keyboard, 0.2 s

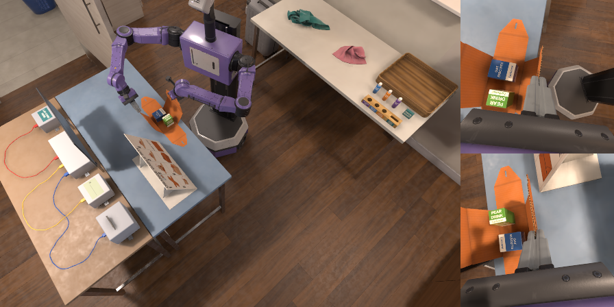R -523 1400 973, 38 86 -33, -76 9 -65, 1. L -327 1400 1078, -42 82 39, 76 8 65, 0. Base. Camera 1574, 1 90 44, 100 -1 0

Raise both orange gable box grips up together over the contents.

R> d5 f4 w5 x1 L> a6 r1 s6 i2 l2 x1
